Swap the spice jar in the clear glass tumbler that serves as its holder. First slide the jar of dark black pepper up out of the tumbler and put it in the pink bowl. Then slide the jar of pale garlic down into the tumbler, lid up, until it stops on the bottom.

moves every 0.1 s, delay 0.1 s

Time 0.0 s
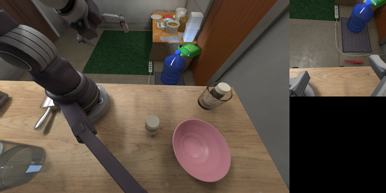C558 R481533322516575564594470512092e434482298

hold
R501500499
R505500497499500498500
R513500494497499496500
R523500489495498492500
R533501484493496489500
R542502479490495486500
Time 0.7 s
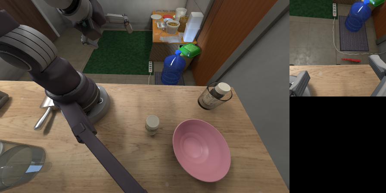C558 R487533319519576562592465515092e439481297

R551504474486493484500
R558507470482491481500
R565510468478489479500
R569512468474486478500
R571514469470483477500e547511505
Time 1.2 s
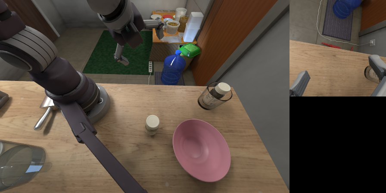C558 R510536307532583546578449537092e457481296

R572515472467480477500
R570515477465477478500
R568514484464475479500
R563513491465474480500
R557512498466474482500
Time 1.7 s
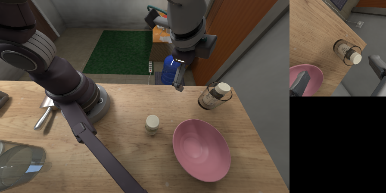C558 R540543297549585517542459581092e476489300

R550511504469475484500
R541509508473477486500
R533507511478480489500
R524505510483485491500
R516504508489490494500
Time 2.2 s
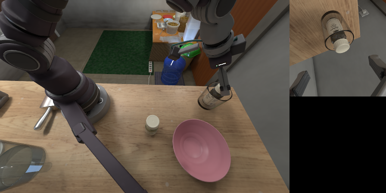C558 R559547299563578503505493600092e485499305

hold
hold
hold
hold
R504508500500500499478
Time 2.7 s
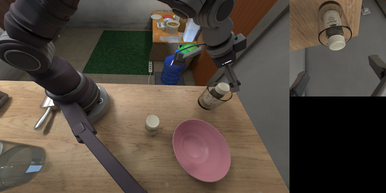C558 R562548301566575501498500600092e486500306

R510516501500500499468
R516528501500500498500
R520534502500499498460
R518532501500500498500
R514525501500500498500
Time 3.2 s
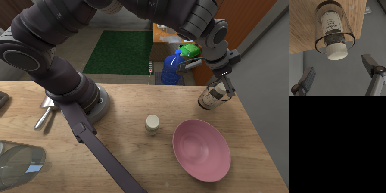C558 R568559301567574502498500600067e492510305

R509515501
hold
hold
R500501500500500500460
R500500500500500500460
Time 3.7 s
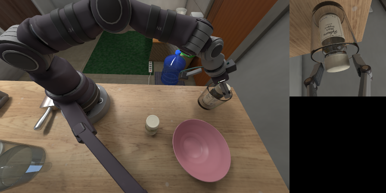C558 R571563301568573501498500600051e493514304

R500500500500500500460
R500500500500500500460
R500500500500500500460
R500500500500500500490
R500500500500500500490
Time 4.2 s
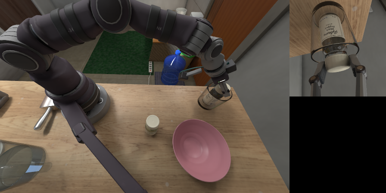C558 R571563301568573501498500600039e493514304

R500500500500500500490
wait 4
R500490500
R500478500
R500461500500505500500
R499447499500511500500
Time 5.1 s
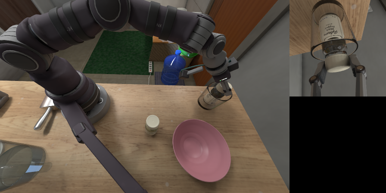C558 R571558301568573501498500600038e492511304

R495440493500516500500
R489442483500519499500
R479455468500520499500
R471471455500521500500
R466486446500521500500
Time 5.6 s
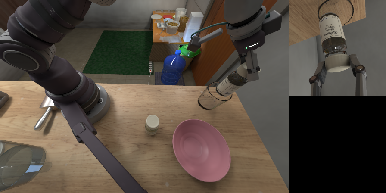C558 R566536294567573485523500597038e486500305

R464496443500522500500
R462502441500522500500e484483501
R463507443500521500500
R466518448500521500500
R472529456500519500500
